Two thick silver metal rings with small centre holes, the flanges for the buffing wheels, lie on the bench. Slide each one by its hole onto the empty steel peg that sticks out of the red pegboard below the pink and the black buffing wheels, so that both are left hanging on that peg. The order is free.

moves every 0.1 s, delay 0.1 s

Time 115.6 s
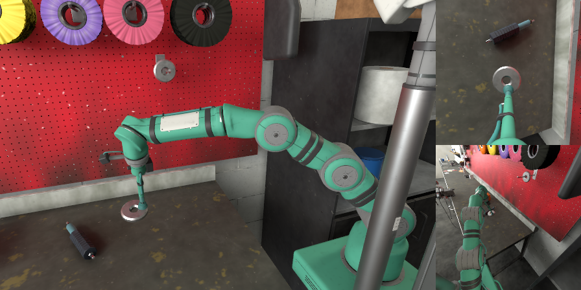C522 R440634452490595530456468584000e544551418

R518457523512499503500
R518457523512499503500
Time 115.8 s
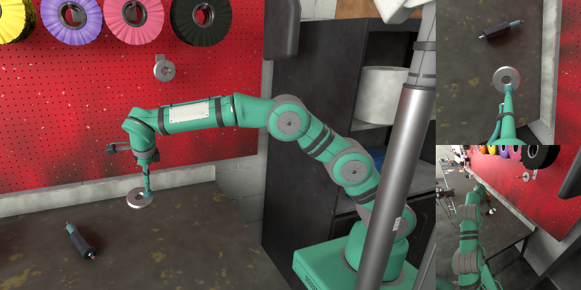C522 R445622458486590541457457579000e551545417

R519457522513499503500
R519456522513500503500
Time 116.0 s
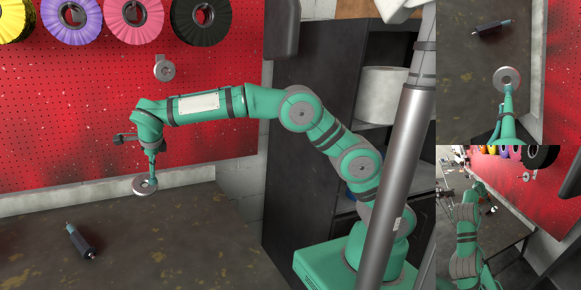C522 R449612463483585550458448574000e557539416

R519456523513500503500
R518457524512499502500
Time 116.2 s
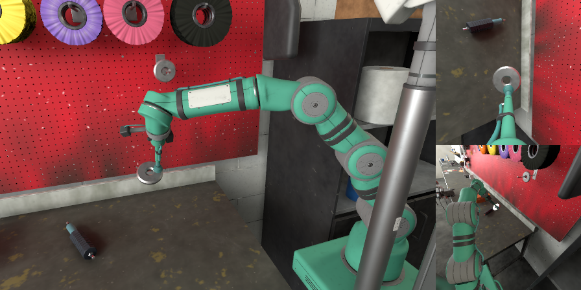C522 R452605466481580556459441570000e564535415

R518457523512499503500
R519457523513500503500
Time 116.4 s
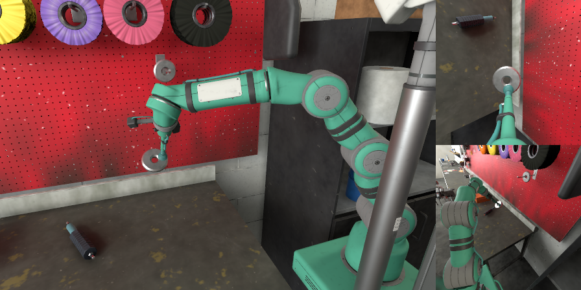C522 R457593473478573565460432562000e570531414

R519456523513500503500
R518456523513499503500
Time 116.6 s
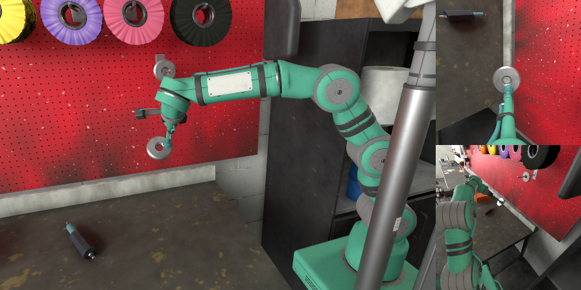C522 R460586476476567570461427556000e575528414

R518457523512499503500
R518457523512500504500
